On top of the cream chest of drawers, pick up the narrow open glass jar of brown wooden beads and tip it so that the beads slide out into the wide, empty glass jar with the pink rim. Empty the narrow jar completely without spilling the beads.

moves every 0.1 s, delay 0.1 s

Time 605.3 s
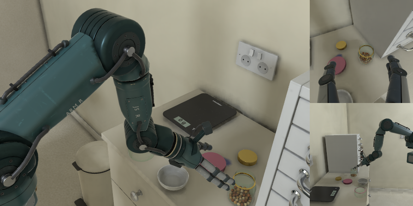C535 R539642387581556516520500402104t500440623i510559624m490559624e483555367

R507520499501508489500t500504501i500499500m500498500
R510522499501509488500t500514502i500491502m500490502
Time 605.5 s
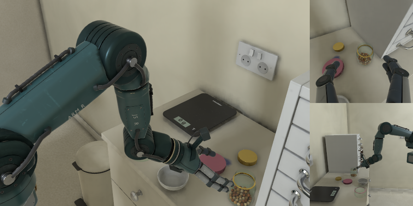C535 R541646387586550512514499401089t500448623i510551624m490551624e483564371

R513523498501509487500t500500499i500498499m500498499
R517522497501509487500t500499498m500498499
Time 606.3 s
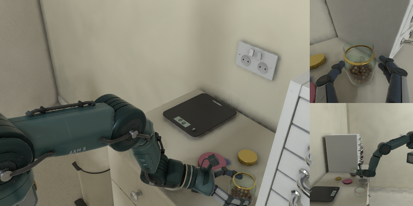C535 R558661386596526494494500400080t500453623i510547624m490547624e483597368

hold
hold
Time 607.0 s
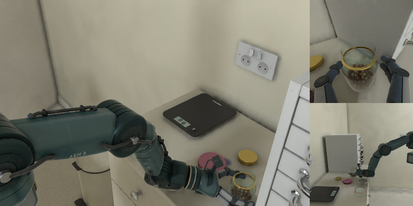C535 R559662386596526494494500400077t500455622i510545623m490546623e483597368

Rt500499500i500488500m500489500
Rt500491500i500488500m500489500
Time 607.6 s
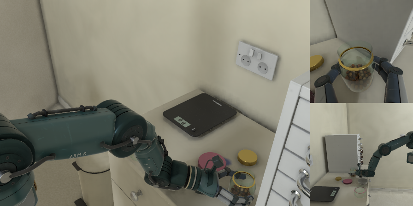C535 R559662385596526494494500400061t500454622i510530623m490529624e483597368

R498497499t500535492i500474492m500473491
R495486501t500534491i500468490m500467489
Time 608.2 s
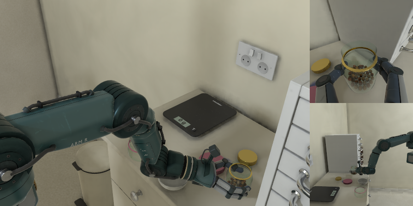C535 R554651388596526497497500400054t500463621i510531623m490532623e483580373

R464477512492491499500
R465485511488490499500
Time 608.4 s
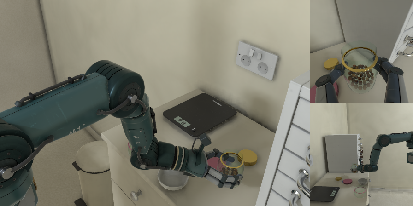C535 R546645391597526502503496400054t500463621i510531623m490532623e479574376

R468491511486491499500
R471494509485492498500
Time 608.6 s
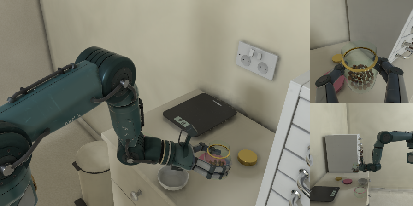C535 R539642394596526507511486402054t500463621i510531623m490532623e475571379

R472496509485493497500
R472498508485494497500
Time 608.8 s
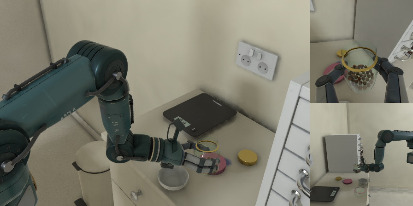C535 R533641396596525510517474405054t500463621i510531623m490532623e471570381

R472498508484494496500
R472499509484494496500
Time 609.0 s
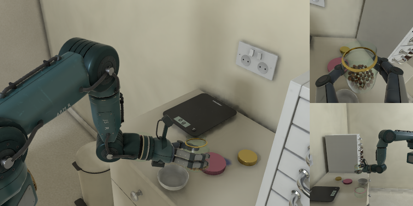C535 R528641398596524511519466408054t500463621i510531623m490532623e469570383

R472500509485495496500
R471500509485495496500
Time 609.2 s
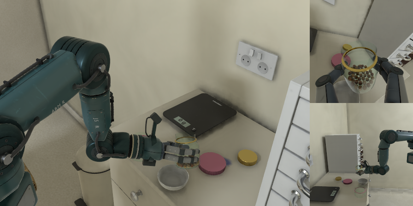C535 R521641401596523513523451416054t500463621i510531623m490532623e462571387

R470500509485495495500
R471501509485497495500
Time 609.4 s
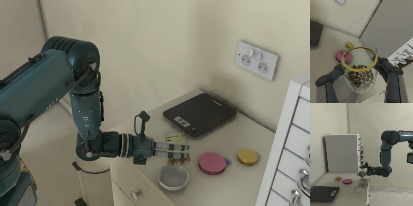C535 R514642403597521515525441423054t500463621i510531623m490532623e456572390

R472501509486498495500
R474501509489498496500
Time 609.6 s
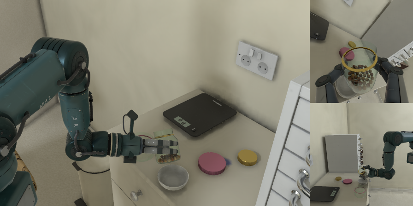C535 R510642404597519515524433429054t500463621i510531623m490532623e453573391

R479501507491499497500
R488500503495500499500
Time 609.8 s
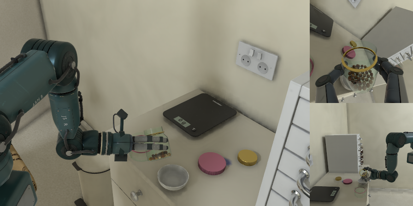C535 R504642407597517515523427436054t500463621i510531623m490532623e447575393

hold
R500499499500500500500
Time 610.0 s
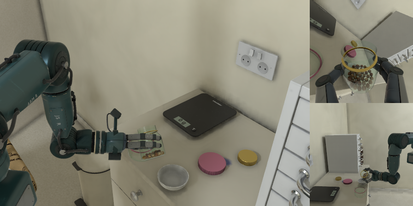C535 R501642408598517514522423440054t500463621i510531623m490532623e444575394

hold
hold
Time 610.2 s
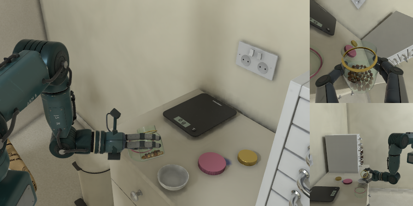C535 R501642408598517514522423440054t500463621i510531623m490532623e444575394

hold
R500499500495500498500
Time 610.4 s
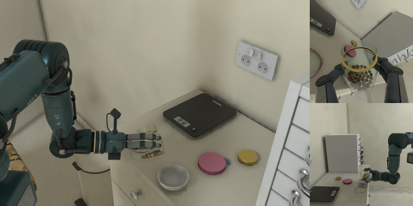C535 R501642408598517514522423440054t500463621i510531623m490532623e444575394

R499500502489500496500
R498501504485500495500
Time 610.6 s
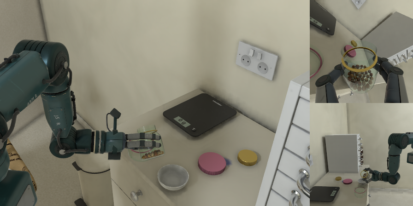C535 R501642408598515513520420444054t500463621i510531623m490532623e443577394

R498502505483500494500
R498503504483500494500
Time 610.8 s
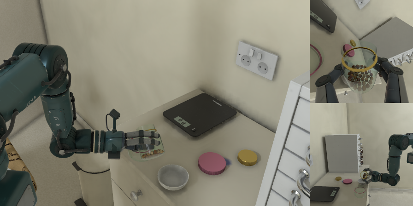C535 R500643409598513512518414452054t500463621i510531623m490532623e443578394

R498503504483500494500
R498502504483500494500
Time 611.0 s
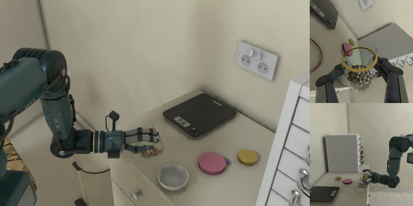C535 R500644411599509510512407467054t500463621i510531623m490532623e441582394

R498502504483500494500
R498502504483500494500
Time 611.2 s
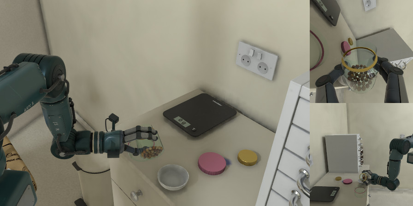C535 R499644412599506509507402479054t500463621i510531623m490532623e440585394

R498502503484500495500
R499501503484500495500
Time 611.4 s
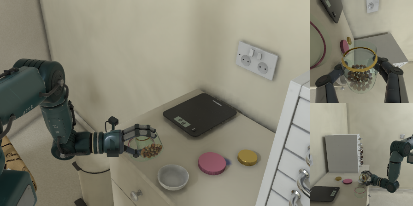C535 R499645413600503508504401489054t500463621i510531623m490532623e440587394

R499500503483500494500
R498499503483499494500t500536490i500470491m500470491
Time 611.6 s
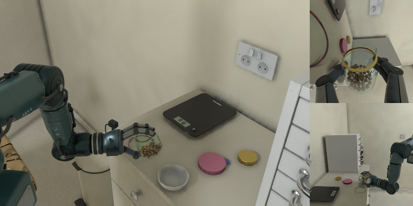C535 R499645414600499508498400505054t500463621i510531623m490532623e439591393

R498497504484499494500
R498497505485500495500
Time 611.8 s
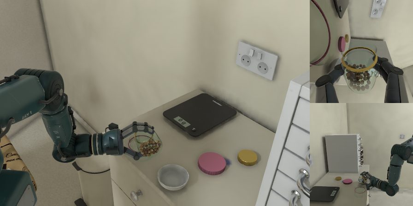C535 R498645416599495509493402518054t500463621i510531623m490532623e439593393

R498497504486500495500
R498496504488500495500
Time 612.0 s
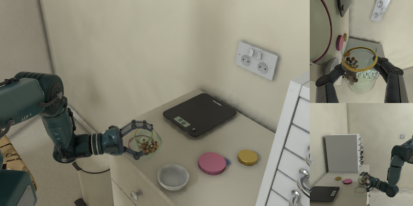C535 R498645417599492509490405529054t500463621i510531623m490532623e438594393

R498497503489500496500
R498496502489500497500
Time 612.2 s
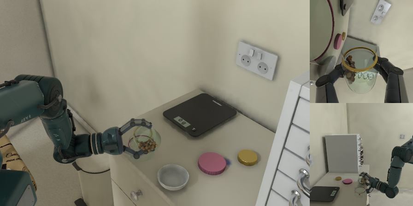C535 R497644418599490510487408536054t500463621i510531623m490532623e438595392

R499496502489500497500
R499497503489500496500
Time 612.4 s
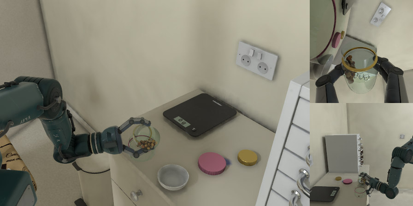C535 R497643419599488511484413546054t500464621i510531623m490532623e438596392

R499497503490500496500
R499496502490500496500
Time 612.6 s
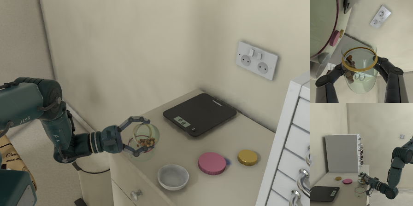C535 R496643420598485512481417553054t500464621i510531623m490532623e437597392

R499496502490500496500
R498497503490500497500
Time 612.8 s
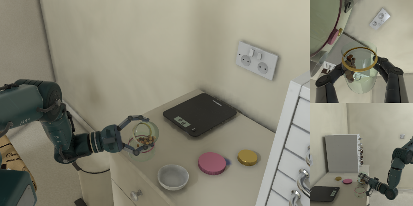C535 R496642421598483513479423559054t500464621i510531623m490532623e437598392

R498498503489500497500
R499498502489499496500
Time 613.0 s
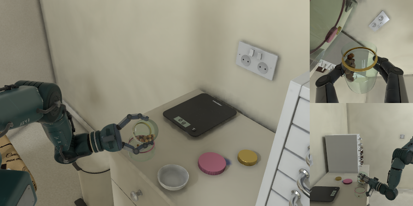C535 R496642422597482515477428566054t500464621i510531623m490532623e437598391

R499497502490499496500
R499497503490500496500
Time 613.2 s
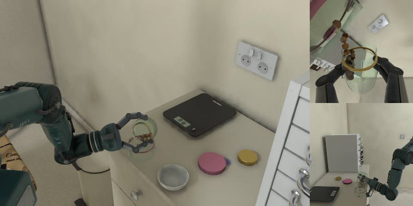C535 R495642423597480517474435571054t500464621i510531623m490532623e437599391

R499498503490500497500
R499499502490500497500
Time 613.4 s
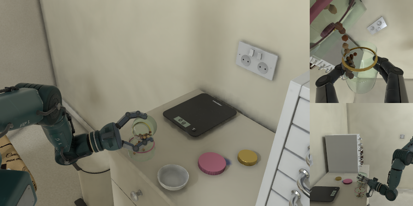C535 R495641424596479518473440575054t500464621i510531623m490532623e437599391

R499499501492500497500
R499498500496500498500
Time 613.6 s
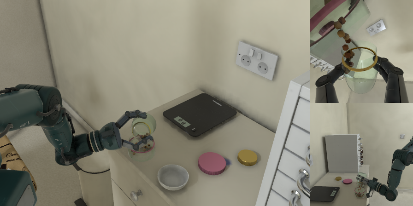C535 R495641425596478520471446579054t500464621i510531623m490532623e437600391

hold
hold
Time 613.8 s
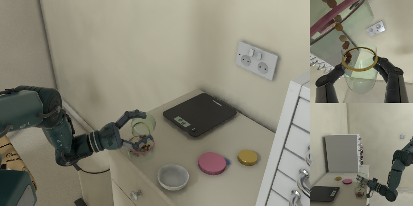C535 R495641425595477521470450581054t500464621i510531623m490532623e437601390

R500499498
hold
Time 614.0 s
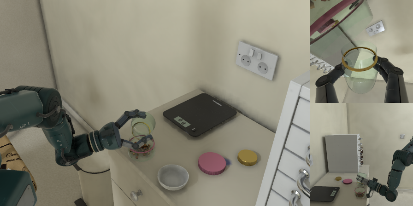C535 R495641425595477521470450581054t500464621i510531623m490532623e437601390

hold
R501499498
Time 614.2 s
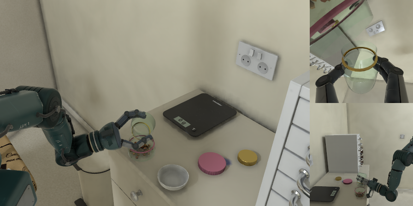C535 R495641425595477521470450581054t500464621i510531623m490532623e437601390

R502499497
hold
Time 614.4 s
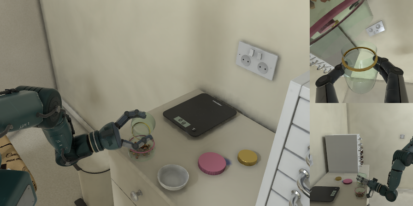C535 R495641425595477521470450581054t500464621i510531623m490532623e437601390

hold
hold
